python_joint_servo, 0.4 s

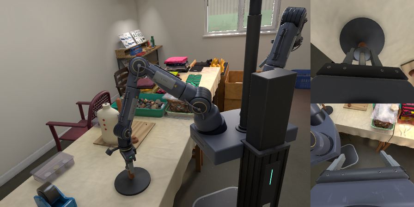R joints 111 -2 54 103 25 90 47, 280 -382 407, 23 65 -73, 94 -33 0, 110. L joints 57 39 -40 104 46 31 158, 86 597 93, 0 0 -100, 98 20 0, 47. Torso joints 584. Base. Camera -765 636 816, 88 -22 -41, -29 -95 -11
right.servo_j([1.934, -0.039, 0.934, 1.794, 0.431, 1.569, 0.819])
right.gripper.move(0.110)
left.servo_j([0.999, 0.672, -0.690, 1.808, 0.801, 0.546, 2.766])
left.gripper.move(0.047)
torso.move(0.584)
base.move(0.000, 0.000, 0.000)

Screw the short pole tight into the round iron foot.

left.servo_j([1.120, 0.621, -0.515, 1.808, 0.603, 0.486, 2.101])
left.gripper.move(0.037)
base.move(0.000, 0.000, -0.001)
